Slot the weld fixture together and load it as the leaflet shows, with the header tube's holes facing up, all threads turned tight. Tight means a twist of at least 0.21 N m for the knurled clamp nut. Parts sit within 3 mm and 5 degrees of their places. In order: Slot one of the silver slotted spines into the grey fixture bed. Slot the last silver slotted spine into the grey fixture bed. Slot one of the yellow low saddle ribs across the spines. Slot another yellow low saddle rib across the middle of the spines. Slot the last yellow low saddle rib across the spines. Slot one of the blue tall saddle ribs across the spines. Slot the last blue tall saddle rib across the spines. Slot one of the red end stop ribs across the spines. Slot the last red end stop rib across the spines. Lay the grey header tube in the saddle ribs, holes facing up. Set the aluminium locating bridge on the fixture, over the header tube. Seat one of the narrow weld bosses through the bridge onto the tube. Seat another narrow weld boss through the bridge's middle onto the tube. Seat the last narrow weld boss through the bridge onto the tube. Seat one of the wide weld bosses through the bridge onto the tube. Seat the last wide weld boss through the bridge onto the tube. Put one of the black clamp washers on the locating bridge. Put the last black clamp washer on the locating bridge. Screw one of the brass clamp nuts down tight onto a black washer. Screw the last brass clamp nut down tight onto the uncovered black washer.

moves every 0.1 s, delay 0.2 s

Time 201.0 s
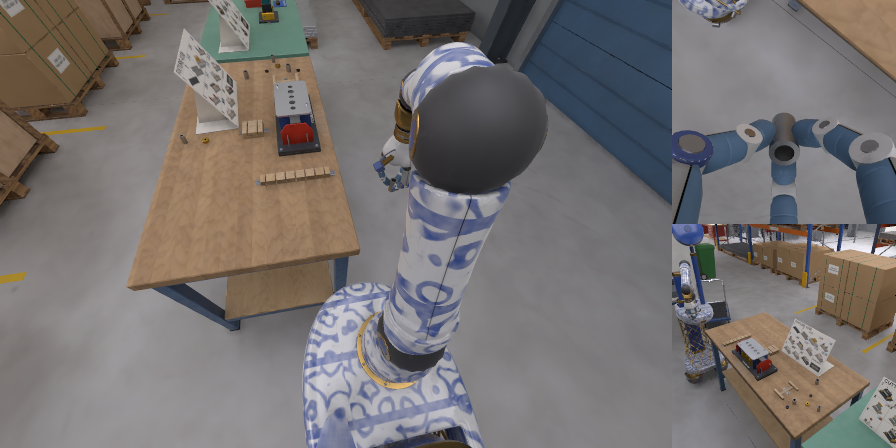C556 R540623370500600500473500596013t500485646i513507646m488507646e529530295

Rt502514493 B500498503
Rt502514493 B500495508
Rt502514493 B501490515
Rt502514493 B501485522
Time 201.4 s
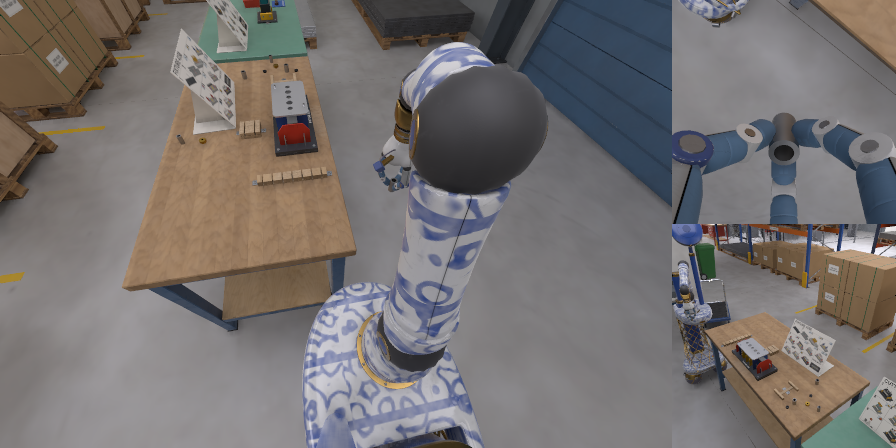C556 R540623370500600500473500596013t500485646i513507646m488507646e529530295

Rt502514493 B501481529
Rt502514493 B500477536
Rt502514493 B501473543
Rt502514493 B501469549
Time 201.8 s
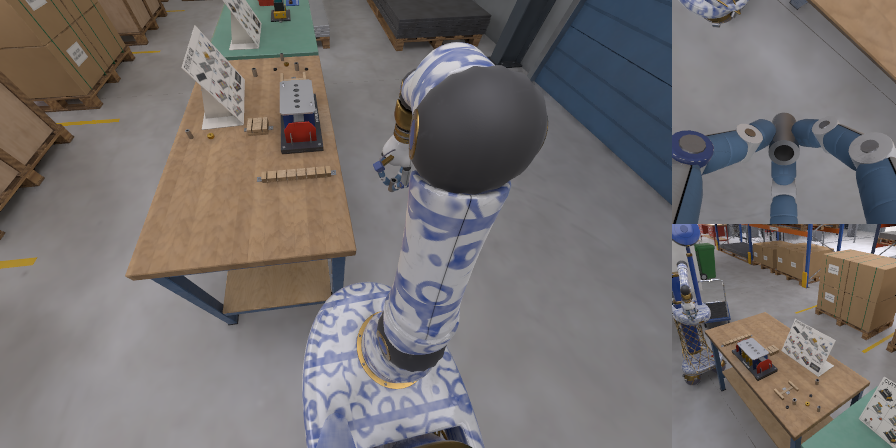C556 R540623370500600500473500596013t500485646i513507646m488507646e529530295

Rt502514493 B502465555
Rt502514493 B502461561
Rt502514493 B503457566
Rt502514493 B503455570
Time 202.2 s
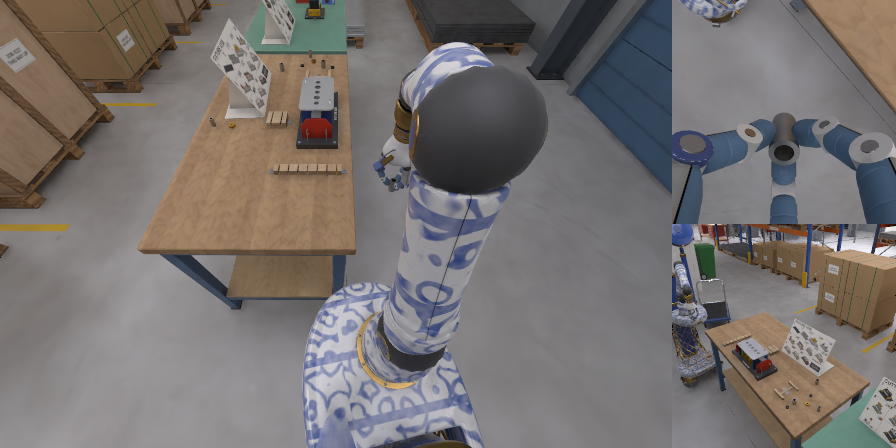C556 R540623370500600500473500596013t500485646i513507646m488507646e529530295

Rt502514493 B503452574
Rt502514493 B503450578
Rt502514493 B504447581
Rt502514493 B504446584
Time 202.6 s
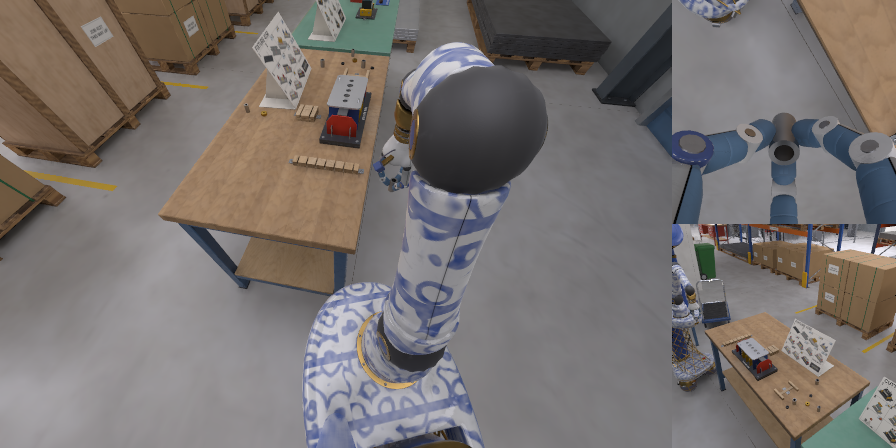C556 R540623370500600500473500596013t500485646i513507646m488507646e529530295

Rt502514493 B504445586
Rt502514493 B504444587
Rt502514493 B505443588
Rt502514493 B505443588
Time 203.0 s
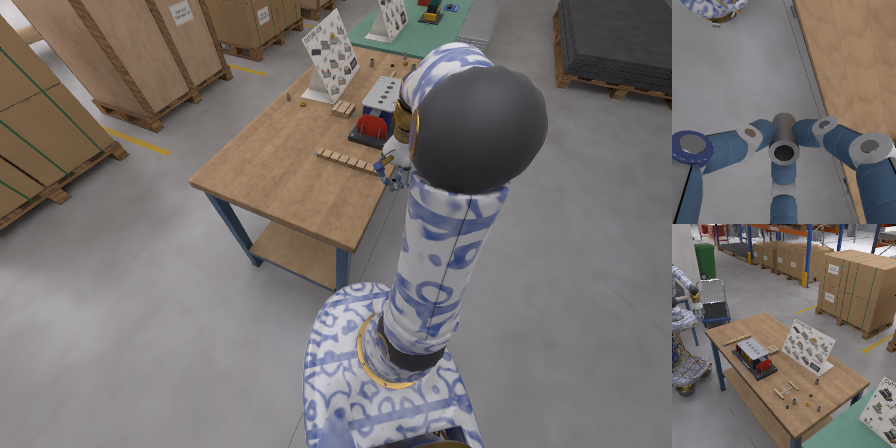C556 R540623370500600500473500596013t500485646i513507646m488507646e529530295

Rt502514493 B505444588
Rt502514493 B504444587
Rt502514493 B504445586
Rt502514493i479487485 B504446583
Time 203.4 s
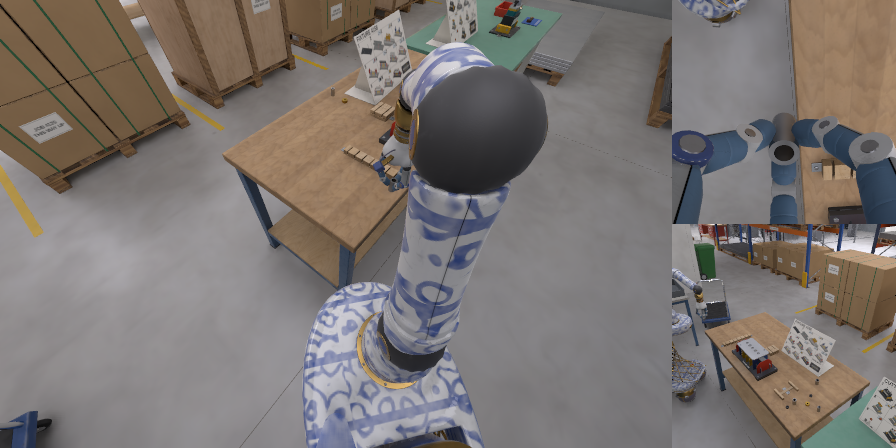C556 R540623370500600500473500596013t500485646i513507646m488507646e529530295

Rt502514493 B504448580
Rt502514493 B503450577
Rt502514493 B503453574
Rt502514493 B503455570
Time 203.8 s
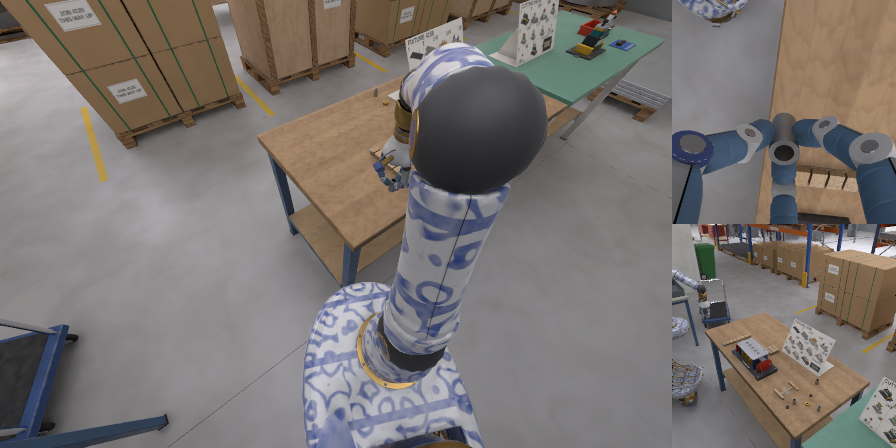C556 R540623370500600500473500596013t500485646i513507646m488507646e529530295

Rt502514493 B503458564
Rt502514493 B502461559
Rt502514493 B502465554
Rt502514493 B501469548
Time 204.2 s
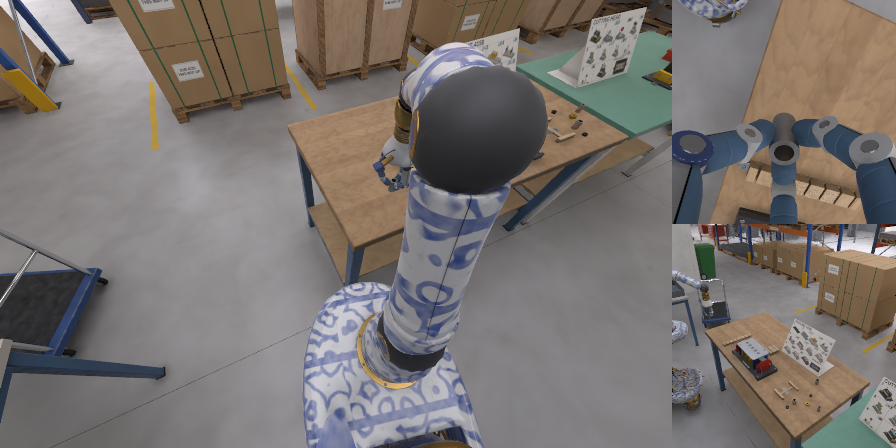C556 R540623370500600500473500596013t500485646i513507646m488507646e529530295

Rt502514493 B501473542
Rt502514493 B501478535
Rt502514493 B501482529
Rt502514493 B500486521
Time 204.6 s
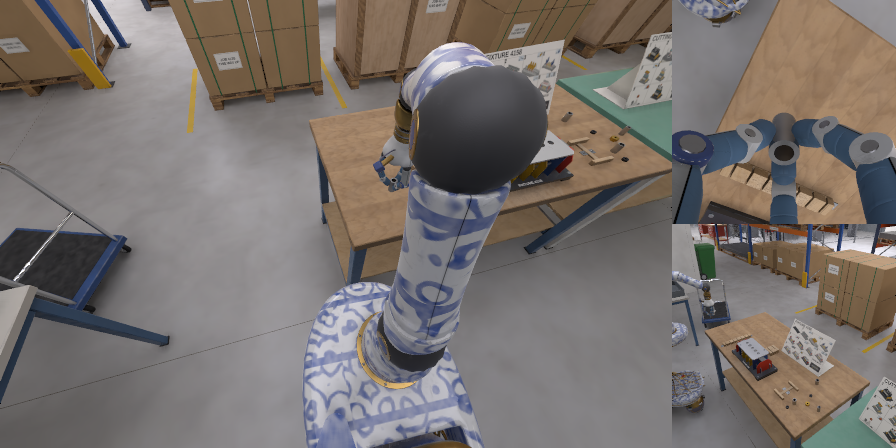C556 R540623370500600500473500596013t500485646i513507646m488507646e529530295

Rt502514493 B500490514
Rt502514493 B500495507
Rt502514493 B500497502
Rt502514493 B500493500
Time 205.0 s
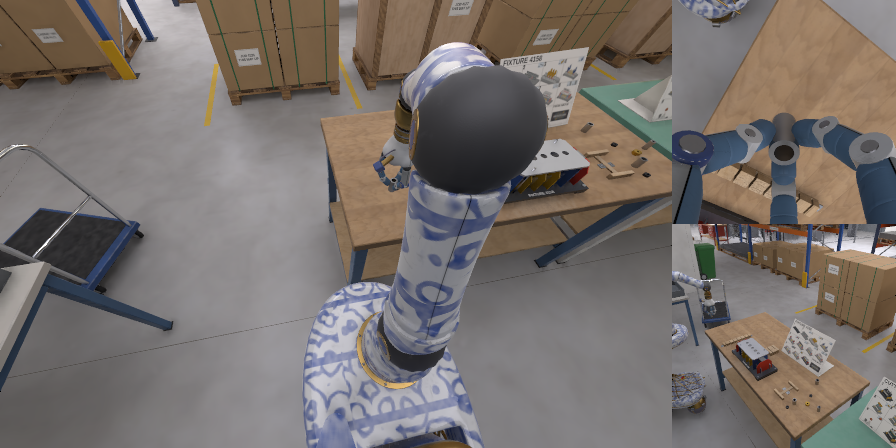C556 R540623370500600500473500596013t500485646i513507646m488507646e528530295

Rt502514493 B501485500
Rt502514493 B502478500
Rt502514493 B503471500
Rt502514493 B503465500
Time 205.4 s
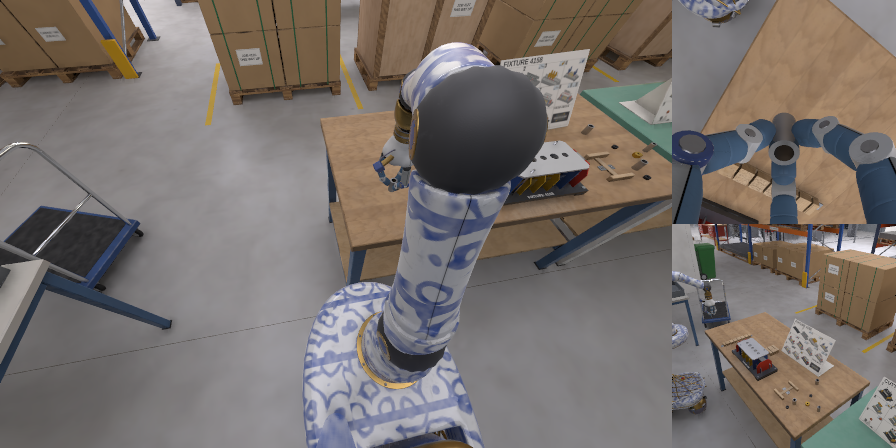C556 R540623370500600500473500596013t500485646i513507646m488507646e529530295

Rt502514493 B504458500
Rt502514493 B504453499
Rt502514493 B504448500
Rt502514493 B505444500
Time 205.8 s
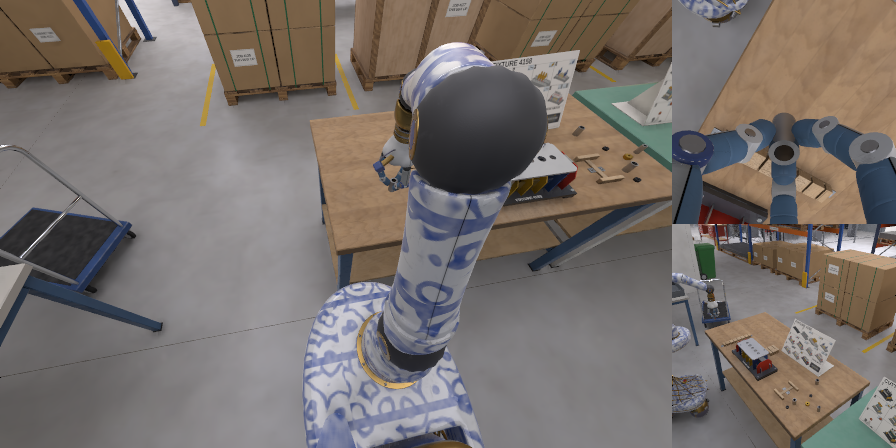C556 R540623370500600500473500596013t500485646i513507646m488507646e529530295

Rt502514493 B505440500
Rt502514493 B505437500
Rt502514493 B505436500
Rt502514493 B506435500
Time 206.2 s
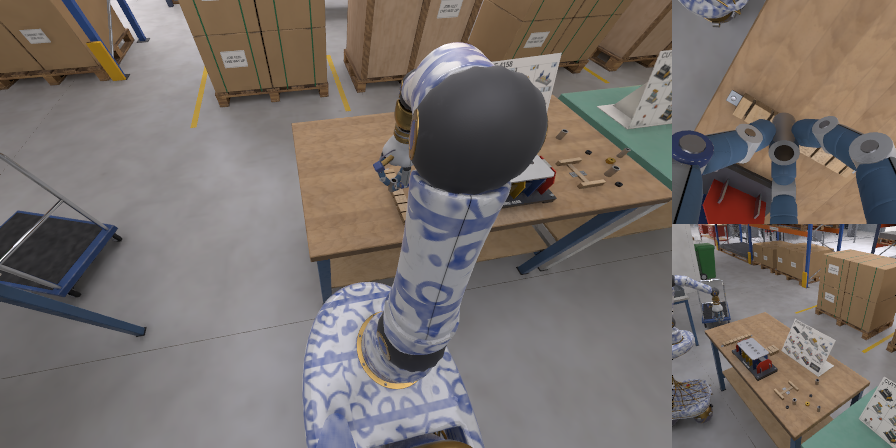C556 R540623370500600500473500596013t500485646i513507646m488507646e529530295

Rt502514493 B506435500
Rt502514493 B506435500
Rt502514493i479486485 B505437500
Rt502514493 B505440500
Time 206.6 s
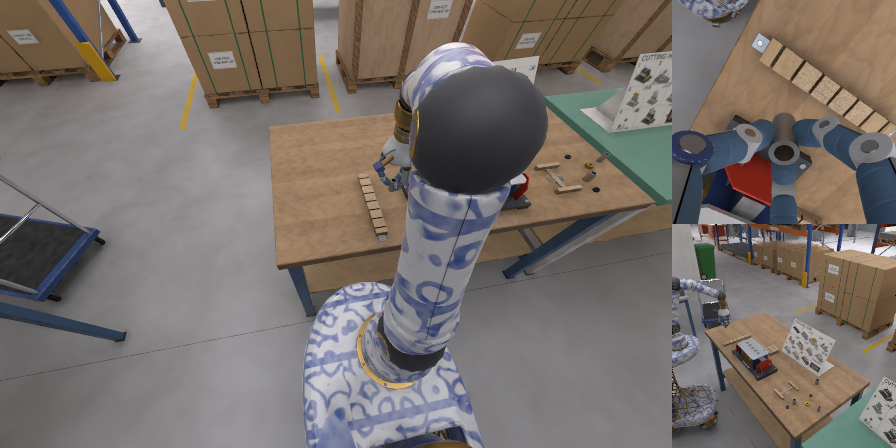C556 R540623370500600500473500596013t500485646i513507646m488507646e529530295

Rt502514492 B505444500
Rt502514492 B504448500
Rt502514493 B504452500
Rt502514493 B504457500
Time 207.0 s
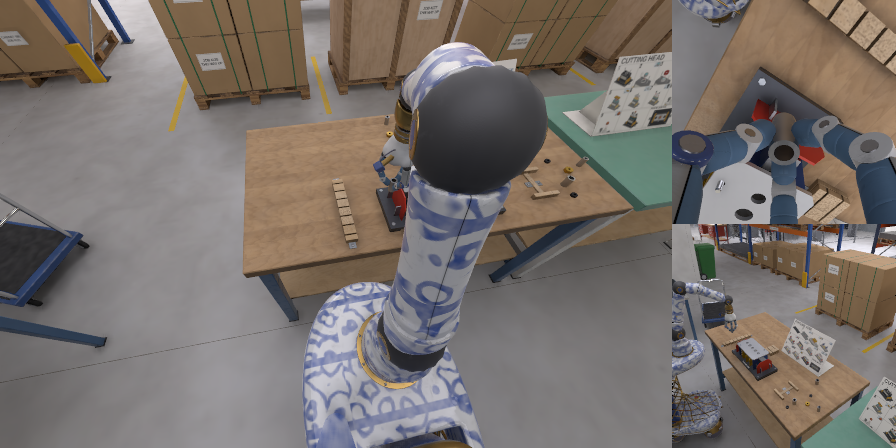C556 R540623370500600500473500596013t500485646i513507646m488507646e529530295

Rt502514493i479487485 B503464500
Rt502514493 B502471500
Rt502514493 B502477500
Rt502514493 B501484500
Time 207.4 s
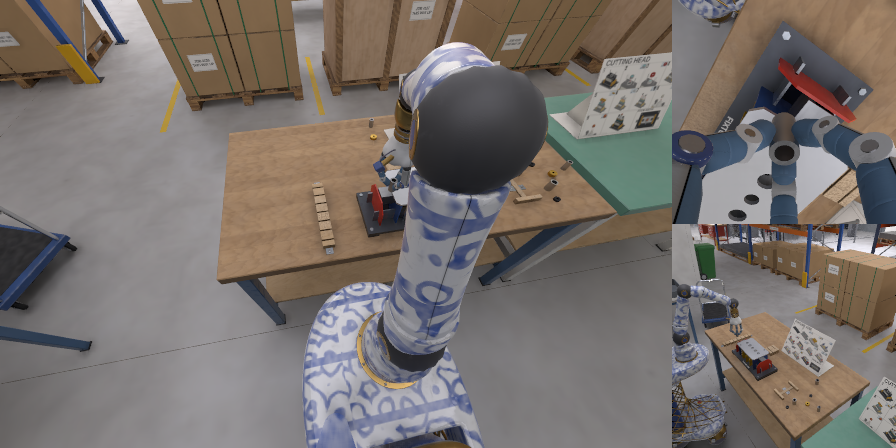C556 R540623370500600500473500596013t500485646i513507646m488507646e528530295

Rt502514493 B501492500
Rt502514493
Rt502514493
Rt502514493
